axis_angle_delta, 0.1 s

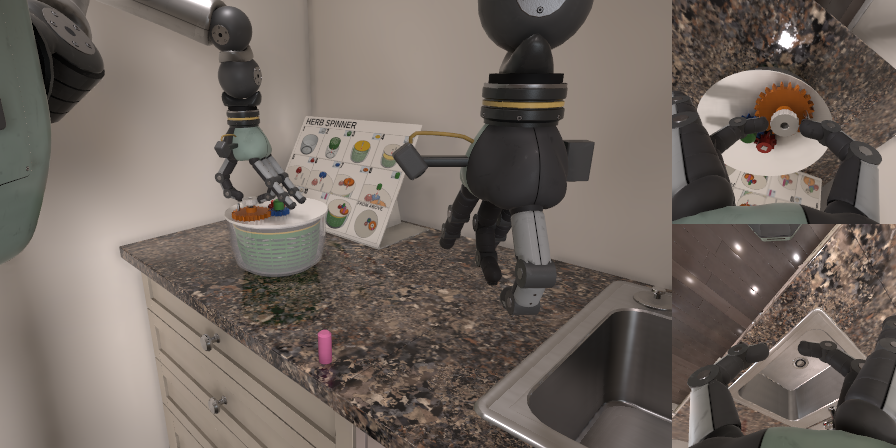R 564 41 200, -2 1 -100, -4 100 1, 30, tips 0 -25 129, 23 103 129, 0 22 131, -23 102 130. L 239 547 149, 0 1 -100, -94 35 0, 32, tips 0 26 128, 23 -101 131, 0 -24 131, -23 -99 132. Base. Camera 436 -333 386, -3 95 -31, 100 3 -2

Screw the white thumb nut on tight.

right position: 0.0 0.0 0.0; gripper: 3.1; thumb: 0.0 0.0 0.0; index: 0.0 0.0 0.0; middle: 0.0 0.0 0.0; ring: 0.0 0.1 -0.1
left position: 0.1 0.1 -0.2; rotation: -0.01 0.00 1.00 11.1; gripper: 3.2; thumb: 0.0 0.0 0.0; index: 0.0 -0.2 -0.2; middle: 0.0 0.0 0.0; ring: 0.0 -0.4 -0.4
base: 0.0 0.0 0.0
